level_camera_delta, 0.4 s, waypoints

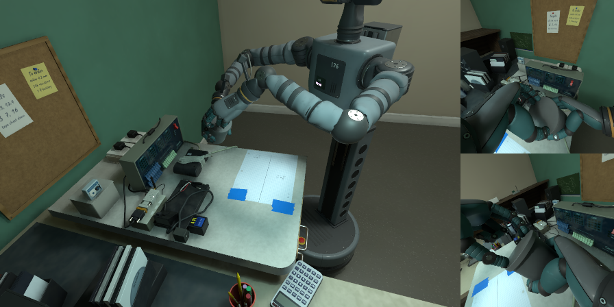R -76 488 741, 39 55 -74, -89 1 -46, 49, tips 13 13 123, 21 79 125, 3 76 125, -12 77 122, -28 85 108. L -70 413 723, -25 84 49, 89 0 46, 57, tips 15 -9 124, 24 -81 125, 6 -81 124, -10 -40 66, -21 -39 60. Camera 1455, -5 61 79, 100 8 0

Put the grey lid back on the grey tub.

R501494497499500501485t504531494i500486499m501490497r500496499l501494501 L498511505500500499499t500497500i500498501m501498501r500501500l500500500
